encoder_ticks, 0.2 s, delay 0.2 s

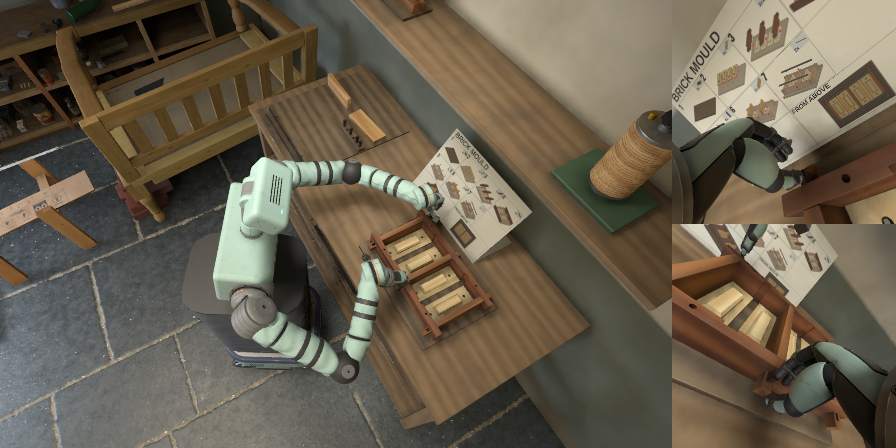R joints 65 36 -46 114 74 -114 95, 515 -49 97, 0 1 -100, 97 23 0, 22, tips 13 22 105, 18 57 105, 4 56 105. L joints 71 37 -37 73 66 -121 115, 673 252 100, 0 0 -100, -72 -70 0, 22, tips 13 -22 105, 18 -57 105, 3 -56 105. Torso joints 193. Base. Camera 325 -554 1388, -1 50 -87, 100 3 0
2783,2460,1524,3345,2889,756,3134,22,13,22,105,18,57,105,4,56,105,2851,2472,1632,2878,2795,674,3356,22,13,-22,105,18,-57,105,3,-56,105,193,0,0,2048

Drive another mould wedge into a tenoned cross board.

2787,2528,1570,3377,2958,748,3119,32,13,17,105,18,61,106,3,61,105,2878,2441,1637,2921,2829,633,3333,31,13,-18,105,18,-61,106,3,-61,105,193,0,0,2048
